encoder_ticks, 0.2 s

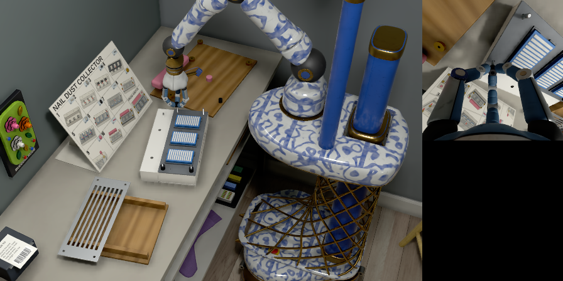R joints -6 38 2 108 -3 34 -95, 509 59 105, 2 -1 -100, -26 97 -1, 10, tips 0 -13 146, 12 6 146, -11 6 146. Torso joints 580. Base. Camera -214 1438 1462, 28 -65 -71, -92 -38 -1
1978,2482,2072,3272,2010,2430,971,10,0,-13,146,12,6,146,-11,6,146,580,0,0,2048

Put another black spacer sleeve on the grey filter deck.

1978,2489,2072,3272,2009,2422,972,0,0,-5,142,1,1,140,1,0,140,580,0,0,2048
